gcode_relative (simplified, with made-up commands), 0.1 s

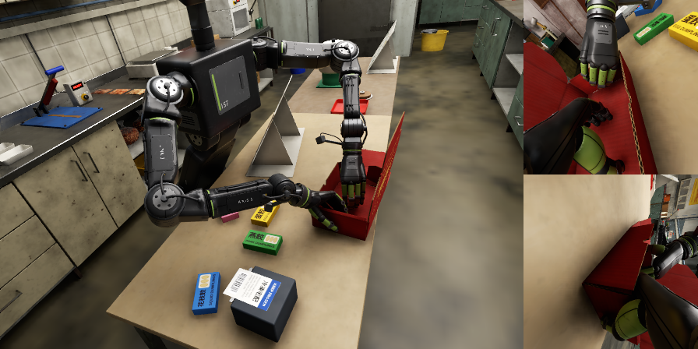R 501 -86 807, 69 -2 -72, -11 99 -13, 11, tips 14 32 124, 20 59 125, 4 57 125, -13 55 121, -28 54 109. L 471 60 797, 1 -1 -100, -42 91 -1, 72, tips 9 -5 124, 20 -88 125, 4 -95 125, -12 -92 122, -28 -93 108. Base. Camera 782 -686 1455, -55 62 -56, 80 59 -14

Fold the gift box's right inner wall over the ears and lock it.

T1 G91 G1 X0.0 Y0.0 Z0.0 A0.0 B0.0 C0.0 S8.5
T1 M100 (index) 1.1 0.3 -0.3
T2 G91 G1 X0.0 Y0.0 Z0.0 A0.0 B0.0 C0.0 S70.9
